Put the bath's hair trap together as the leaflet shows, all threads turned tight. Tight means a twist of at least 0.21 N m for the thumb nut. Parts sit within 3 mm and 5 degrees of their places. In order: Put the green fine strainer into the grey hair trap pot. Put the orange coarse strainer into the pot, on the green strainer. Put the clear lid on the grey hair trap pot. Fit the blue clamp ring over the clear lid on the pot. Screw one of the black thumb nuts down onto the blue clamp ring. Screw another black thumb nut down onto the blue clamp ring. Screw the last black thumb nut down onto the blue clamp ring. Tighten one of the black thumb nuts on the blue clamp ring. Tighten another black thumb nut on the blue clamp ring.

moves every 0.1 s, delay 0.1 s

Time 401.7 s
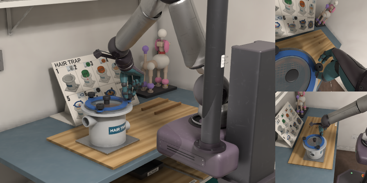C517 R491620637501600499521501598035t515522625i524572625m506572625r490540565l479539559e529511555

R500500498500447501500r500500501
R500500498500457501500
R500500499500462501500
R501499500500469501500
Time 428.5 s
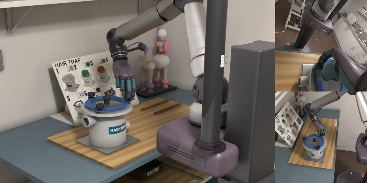C517 R491620636500600501513501401022t514528624i523565624m506564625r490540560l479539554e548526619

R501499499499575501500l500501498
R500499499499575501500
R500499499499575501500r499501499l500501499
R500499499500575500500
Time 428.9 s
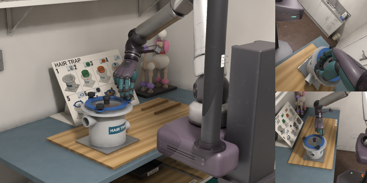C517 R491620637500600500438500421022t514528624i523565625m507564624r490541557l479541552e556518607

R500499499500576500500
R500500499500576500500r500501499
R500500500500576501500
R501499500501568501500
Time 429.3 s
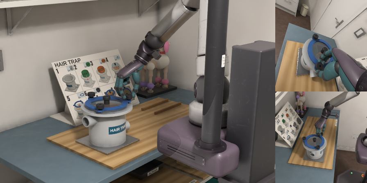C517 R491620637501600500400501491022t514528624i523565624m506564624r490542556l478541551e558510589

R501499500501552501500
R501499500501537500500
R500499500500527500500
R500499500500523500500
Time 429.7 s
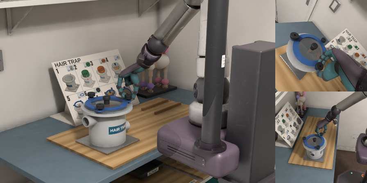C517 R491620637501600500411501546022t514528624i523565625m507564624r490542556l478541551e556507578

R500500500500522500500t504515496m499496499r500501499
R500500500501522500500
R500500500501521500500
R499499500501519501500
